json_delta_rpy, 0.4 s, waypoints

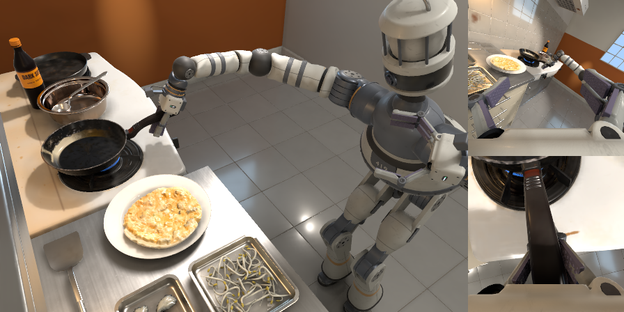R 599 -485 22, 46 -9 -88, -26 -97 -3, 5. L 317 111 266, 50 -86 -7, -77 -48 41, 120. Camera 872 426 737, -39 -63 -67, -85 53 0

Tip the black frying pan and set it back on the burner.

{"right": {"position": {"x": -1.9, "y": -1.2, "z": 4.0}, "rotation": {"roll": 0.0, "pitch": -0.8, "yaw": -0.1}, "grip": 0.00}, "left": {"position": {"x": -1.5, "y": -0.6, "z": 4.1}, "rotation": {"roll": 0.0, "pitch": -0.4, "yaw": 0.0}}}
